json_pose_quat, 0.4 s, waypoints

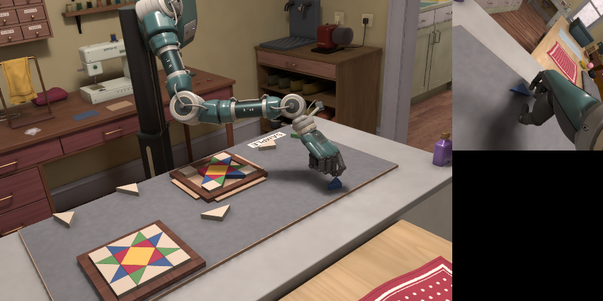R 605 -378 45, -1 0 -100, 83 -56 -1, 22, tips 16 21 106, 16 73 108, 6 44 74, -10 40 66, -21 39 60. Base. Camera 631 -1502 664, -25 87 -42, 97 23 -9
{"arm": {"position": [0.605, -0.378, 0.045], "rotation": [0.004, -0.883, -0.470, 0.003], "gripper": 0.022, "thumb": [0.016, 0.021, 0.106], "index": [0.016, 0.073, 0.108], "middle": [0.006, 0.044, 0.074], "ring": [-0.010, 0.040, 0.066], "little": [-0.021, 0.039, 0.060]}, "base": [0.000, 0.000, 0.000]}

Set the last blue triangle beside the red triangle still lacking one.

{"arm": {"position": [0.638, -0.384, 0.032], "rotation": [0.001, -0.828, -0.561, -0.001]}}
